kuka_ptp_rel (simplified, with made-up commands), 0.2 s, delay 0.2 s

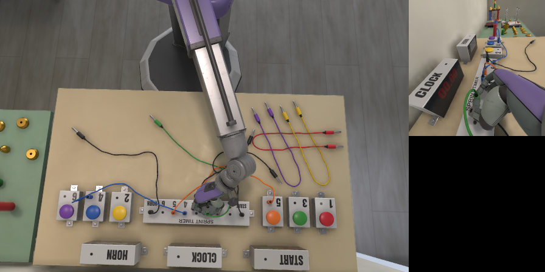R joints -40 76 226 -46 -62 148, 733 408 81, 58 34 -74, 30 -94 -19, 0, tips 18 36 105, 19 58 104, 7 32 69, -8 29 63, -17 31 55. Torso joints 699. Base. Camera 718 388 1120, -21 -9 -97, -38 92 0

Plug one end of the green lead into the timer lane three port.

SET_thumb({thumb_x 1.3, thumb_y 0.5, thumb_z -0.3})
SET_little({little_x -0.6, little_y 0.0, little_z 1.5})
